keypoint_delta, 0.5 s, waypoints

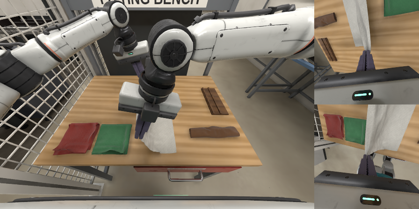R -56 308 148, -29 95 -10, 96 29 1, 2. L -62 309 427, 23 97 8, -97 23 0, 2. Base. Head 0 49. Camera 1373, 0 75 66, 100 0 0

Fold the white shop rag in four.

R438541500500500499491498499 L443539501490500498482504498 B500500500 E500500
